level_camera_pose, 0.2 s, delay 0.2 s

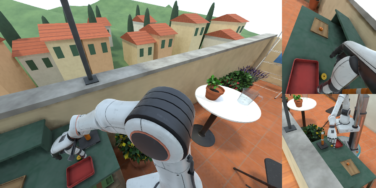R -390 650 244, 1 100 -1, -100 1 -6, 79, tips 22 -1 177, 22 137 178, 9 62 106, -14 57 94, -30 55 85. Base. Camera 1486, 0 62 78, 100 0 0
R403662311501600499400501494079t500500500i500500500m500500500r500500500l500500500 B500500500

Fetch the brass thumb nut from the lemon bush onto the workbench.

R403662311501600500402501521056t500516500i500482500r500501499
